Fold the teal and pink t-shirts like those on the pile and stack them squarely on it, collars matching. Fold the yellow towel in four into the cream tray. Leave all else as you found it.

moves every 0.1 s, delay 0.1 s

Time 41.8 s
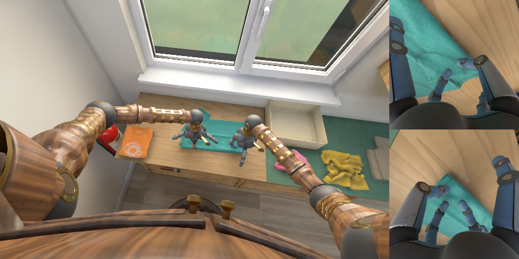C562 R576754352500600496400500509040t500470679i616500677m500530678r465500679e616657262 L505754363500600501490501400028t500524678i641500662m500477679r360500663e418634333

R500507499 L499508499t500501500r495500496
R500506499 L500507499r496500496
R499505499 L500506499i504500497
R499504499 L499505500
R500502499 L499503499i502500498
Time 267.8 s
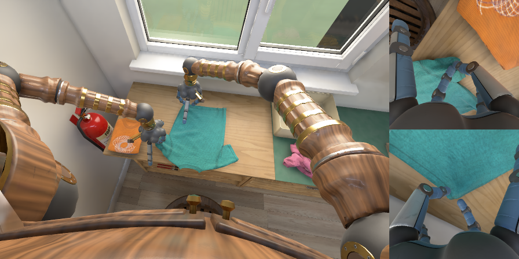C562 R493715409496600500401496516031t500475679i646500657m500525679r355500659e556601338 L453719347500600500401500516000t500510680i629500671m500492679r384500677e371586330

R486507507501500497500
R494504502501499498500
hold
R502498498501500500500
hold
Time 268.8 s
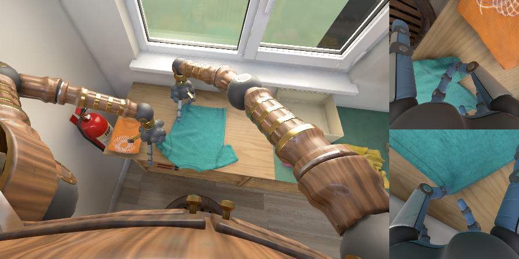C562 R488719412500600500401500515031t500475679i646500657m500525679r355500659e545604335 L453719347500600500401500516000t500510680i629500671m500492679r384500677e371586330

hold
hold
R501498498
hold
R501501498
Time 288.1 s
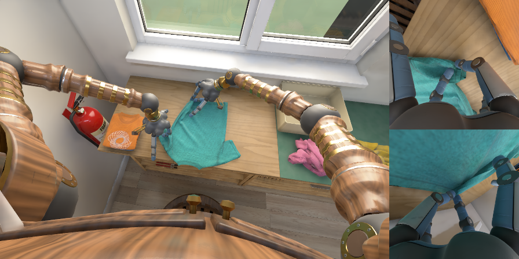C562 R504707410434574511427433512000t500491681i616500677m501508683r385500677e606621320 L459711353500600500401500516009t500515679i642500662m500487678r355500658e375581336

Lt500495500m500503501
L501501499t500495500m500503501
L501501499t500495500m500503501
Lt500494499m500498500
Lt500493496m500507496
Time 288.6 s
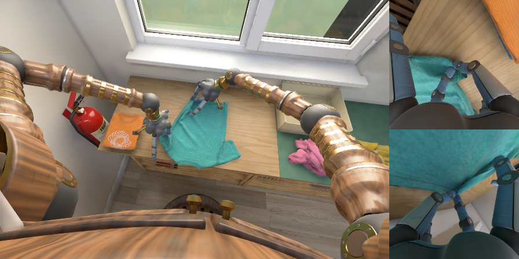C562 R504707410434574511427433512000t500491681i616500677m501508683r385500677e606621320 L459711353500600500401500515000t500511680i642500662m500491679r355500658e376581337

Lt500483490i501500499m500522487r505500504
Lt500475483i497500502m500534476r508500506
Lt500472480i494500505m500538471r508500506
Li494500504m500537471r508500506
Li496500503r508500505
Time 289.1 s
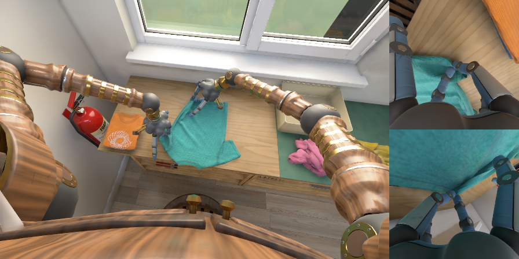C562 R504707410434574511427433512000t500491681i616500677m501508683r385500677e606621320 L459711353500600500401500516000t500509680i634500667m500491679r362500664e376581337

L500501499i496500502r508500505
L500498498i494500504r508500505
L500494498r506500504
L501487497i494500503r506500504
L501482496500500501500i497500502r507500504
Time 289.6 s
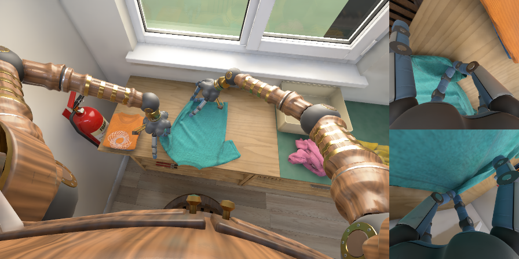C562 R504707410434574511427433512000t500491681i616500677m501508683r385500677e606621320 L459709353500600500401500515000t500509680i627500672m500491679r374500671e375580336

L502481495501500503500i497500501r507500504
L505482494501500505500i497500501r507500504
L506486494500500505500i498500501r506500503
L505490495500501503500i496500502
L502495497500500502500i495500502
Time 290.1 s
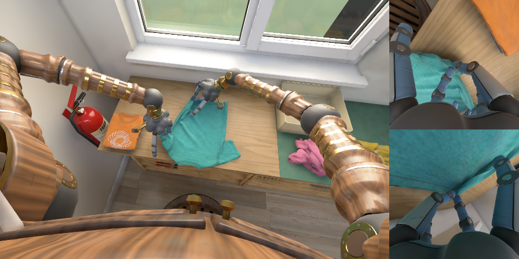C562 R504707410434574511427433512000t500491681i616500677m501508683r385500677e606621320 L461700350494600501401493516000t500509680i622500675m500491679r384500677e378574339

L501498498500500501500i497500501
Li497500501
Li498500501
Li498500501
hold
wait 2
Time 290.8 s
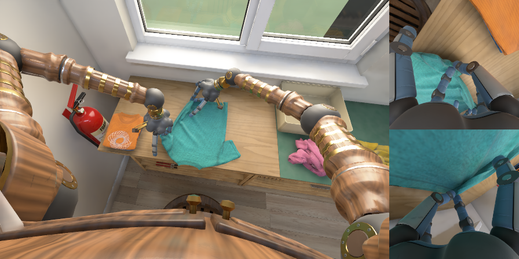C562 R504707410434574511427433512000t500491681i616500677m501508683r385500677e606621320 L461700350493600501402493516000t500509680i616500677m500491679r385500677e379574340

L501500499
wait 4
L505495497501500502500
L510490495501500504500e516495513
L514487494501500505500e523493517
L518486494501500507500e529495520
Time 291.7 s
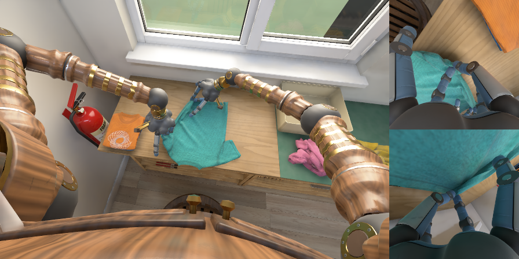C562 R505706410434574511427433512000t500491681i616500677m501508683r385500677e607621320 L465697349488599502402488516000t500509680i616500677m500491679r385500677e384572344

L522487493501500508500
L525489491501500509500
L527490491501500509500
L528492492501500509500
L529495492502500509500
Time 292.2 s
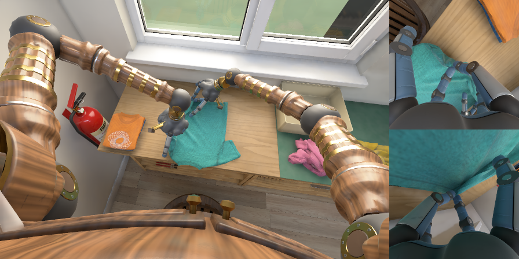C562 R504707410434574511427433512000t500491681i616500677m501508683r385500677e606621320 L476691345474597504405474515000t500509680i616500677m500491679r385500677e401573354

L529499491502500509500
L529504491501500509500e554511513
L528507492501500509500
L527509493502500509500
L526511493502500508500
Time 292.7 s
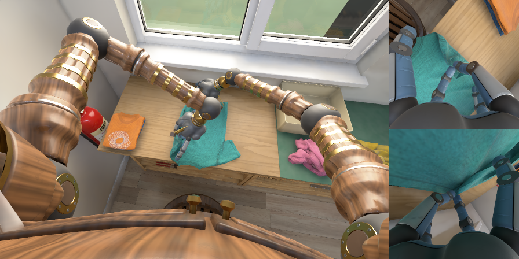C562 R504706410434574511427433512000t500491681i616500677m501508683r385500677e606621320 L490692342458590506411457514000t500510680i616500677m500491679r385500677e429578361

L524514493502501507500
L521516493501501507500
L519517494501500506500
L516516495501500505500e533515494
L512514496501500504500e525511495
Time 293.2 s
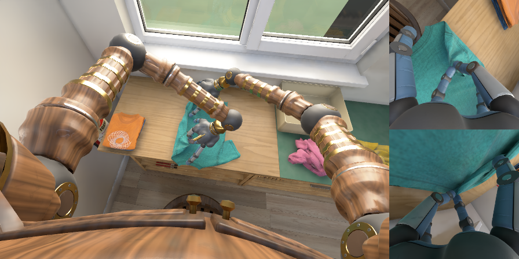C562 R504706410434574511427433512000t500491681i616500677m501508683r385500677e606621320 L503702338445583508418444513000t500510680i616500677m500491678r385500677e457590360

L508511498501500502500e516508496
L503506498
hold
hold
hold
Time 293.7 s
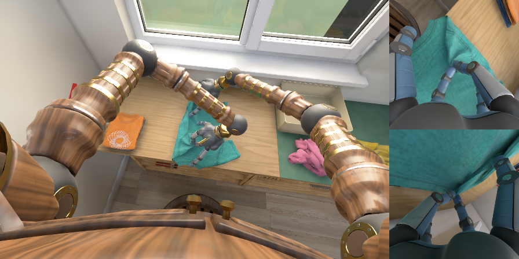C562 R504706410434574511427433512000t500491681i616500677m501508683r385500677e606621320 L505705338443582509419443513000t500510680i616500677m500491678r385500677e461592359

hold
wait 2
L498500500
hold
hold
L500499499
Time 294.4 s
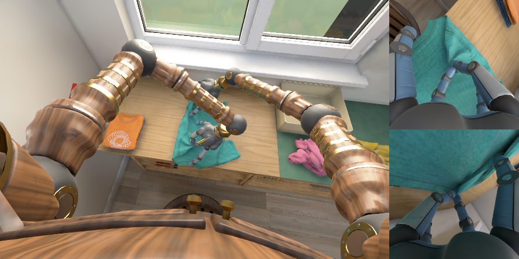C562 R504706410434574511427433512000t500491681i616500677m501508683r385500677e606621320 L505705338443582509419443513000t500510680i616500677m500491678r385500677e461592359

hold
L501500499500500501500
R500499498 L503501498
R501499498 L505501497501500501500
R501500499 L505501498501500501500
L503500498500500501500
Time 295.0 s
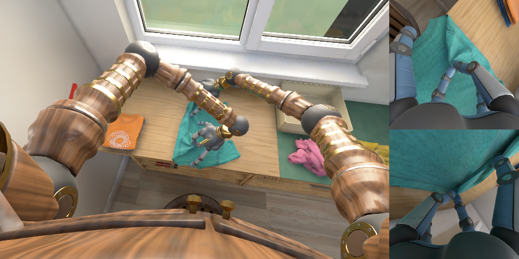C562 R504706410434574511427433512000t500491681i616500677m501508683r385500677e606621319 L507705338442581509420441513000t500510680i616500677m500491678r385500677e463593358

L501500498
hold
hold
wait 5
R499498499t500529480i502500499m499457469r497500499 L499499500t500474482i502500499m500533475r498500499
Rt500512490i513500494m499478485r487500494 L498498500t500489490i513500493m500516487r487500493
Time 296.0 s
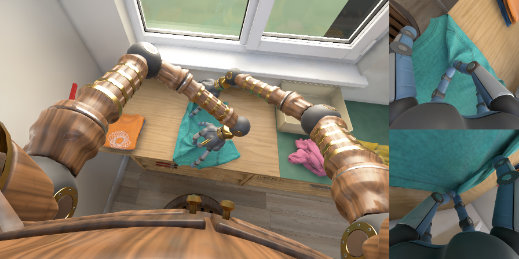C562 R504707410434574511427433512000t500491681i616500677m501508683r385500677e606621319 L507706337442581509420441513000t500510680i616500677m500491678r385500677e464594358

R498498499t500493496i520500488m499504494r481500490 Lt500507497i524500485m500494497r479500488
R498497499t500484500i525500483m499516496r479500487 L498498499t500514499i522500486m500484501r477500486
R498497499t500484500i516500489m499521498r484500489 L498498499t500515501i515500489m500481503r481500487
R498498499i510500492m500517500r488500490 L498498499t500509501i509500493m500487503
R498498499t500498499m500506500 L498499500m500495501
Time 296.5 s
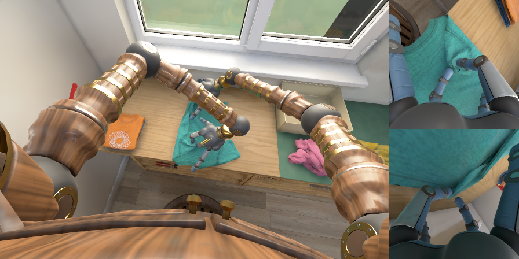C562 R504706410434574511427433512028t500475679i644500659m500523678r359500662e606621320 L507705338442581509420441513028t500525679i642500661m500477678r356500660e463593358

R498498499t500501500i502500498m500500501 L497499500m500500501
R498497499i505500496 Lt500499500i501500499m500501500r497500497
L498498499
R498498499i502500498m500499500
hold
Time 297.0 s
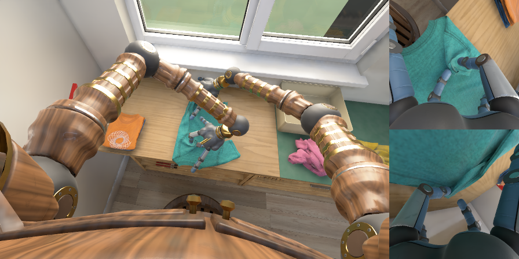C562 R503705410434574511427433512031t500475679i646500658m500526679r354500658e606620320 L506705338442581509420441513030t500525678i646500658m500475679r356500659e463593358

R499499499499500497500 L500499499500500498500
R500499499499500493500 L502499499499500495500
R500500498499500490500e492480516 L503499499499500492500
R500500498498500488500 L504499498499500491500
R501500499498500485500 L504500498498500490500
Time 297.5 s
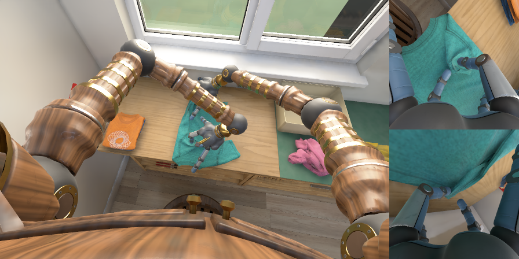C562 R504706410442581510420442513030t500475679i646500658m500525679r354500657e604612326 L507705338449585508416448513030t500524678i646500657m500475679r356500660e457592359

R501500498497500483500 L505501498498500488500
R502501498497500483500 L504501498498500487500
R502501499497500483500 L503501498498500487500e472498501
R501501499497500483500 L503502499498500487500
R501502499498500483500 L503504499498500486500
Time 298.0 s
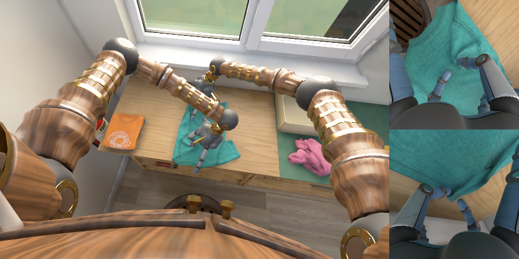C562 R506707410467594505407466515030t500475679i646500658m500525679r354500657e595602333 L511706337467594505407467515030t500524678i646500657m500475679r356500660e446592360

R501503498498499483500e460486513 L503504498497500485500
R502502498497500483500 L503504498497500485500
R502500498498500486500 L504503498498500486500
R503500498498500488500 L505502498499500487500
R505500498498500490500 L506502498499500490500
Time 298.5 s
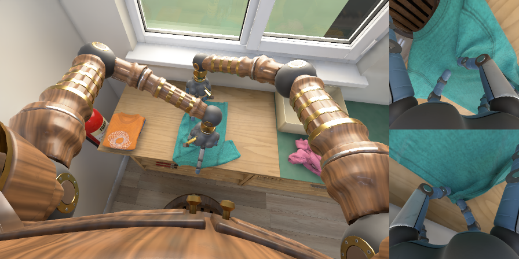C562 R509709409498600501401498516030t500475679i646500658m500525679r354500657e575595340 L514708336495600501401495516030t500524678i646500657m500475679r356500660e424595356

R503500498499500493500 L506501498499500493500
L504500499499499496500
R502499499
hold
hold
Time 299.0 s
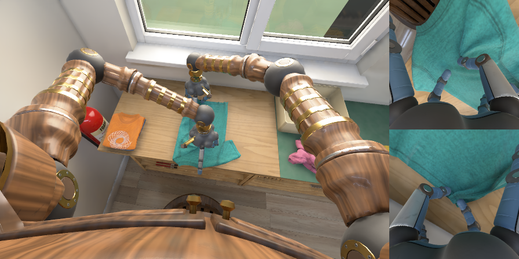C562 R510709409507600499402507516030t500475679i646500658m500525679r354500657e570595340 L516709336505600499401505515030t500524678i646500657m500475679r356500660e420597355

hold
hold
R501499498m500500499
L501500498
hold
hold
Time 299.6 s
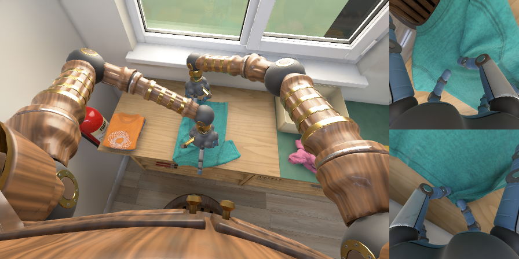C562 R510709409507600499402507516030t500475679i646500658m500525678r354500657e570595340 L516709336505600499401505515030t500524678i646500657m500475679r356500660e420597355

Rm500500501 L501499499
hold
R501498498 L501498499t500503500m500497500
R502491498500500501500 L501492499500500501500e504492504
R503484498501500503500 L502485498501500502500
R505481499501500505500 L504482498501501504500
R507483497501500505500e520491500 L507482497500501504500
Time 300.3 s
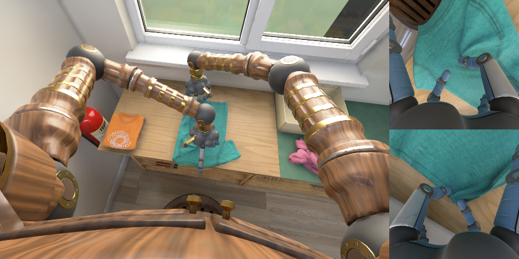C562 R510705409504600500401504516030t500475679i646500658m500525679r354500657e577591341 L517704336503600500401503515035t500527678i646500657m500473679r356500660e423593357

R514488496500500503500 L514485497
R522492494 L520490495
R529496492 L527494493
R535497491e530496494 L533495491
R537497491e530496493 L536496491
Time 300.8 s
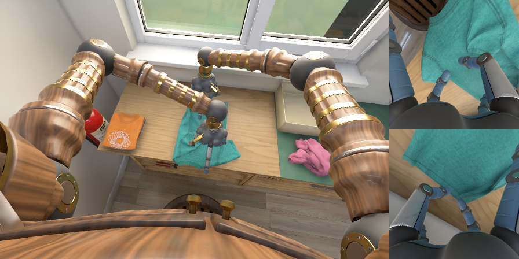C562 R521700406500600500401500516030t500475679i646500658m500525679r354500657e593588339 L527698334500600499401500516035t500527678i646500657m500473679r356500660e435593359

R537497492e529497492 L535497491
R533499493e524500492 L533499492501500500500
R529501494e519501493 L531501493
R526503495e516502493 L529503493
R525503496e515502493 L528506493
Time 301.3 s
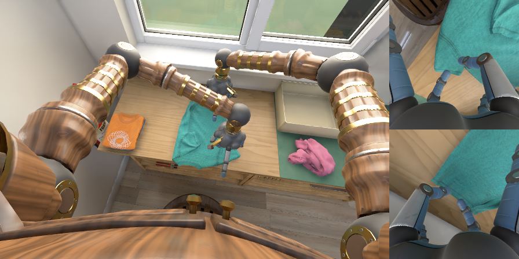C562 R538700404500600500401500516030t500475679i646500658m500525679r354500657e605586335 L544698330499600500401499516035t500527678i646500657m500472679r356500660e450595359

R523503497 L527507493
R520504497 L524507494e524506495
R515504497 L518506496e519503496
R511503498 L513505497
R505501499 L506502498
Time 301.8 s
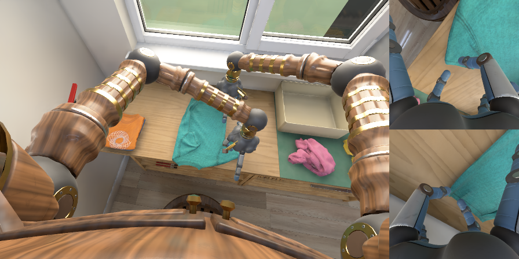C562 R550702402500600500401500516030t500475679i646500658m500525679r354500657e613586332 L557702327499600500401499516035t500527678i646500657m500472679r356500660e464598356

L501500498
hold
hold
hold
hold
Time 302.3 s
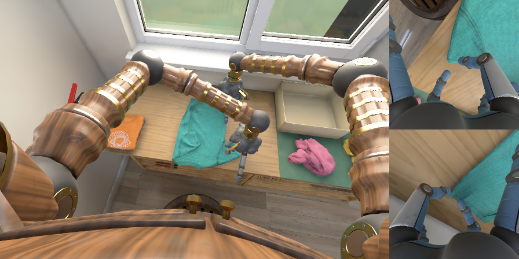C562 R551703402500600500401500516030t500475679i646500658m500525679r354500657e614587331 L560703327500600500401500516035t500527678i646500657m500472679r356500660e466599356

hold
R498499499 L498499500
hold
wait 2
R499501499 L499502498
R500504499 L498505498
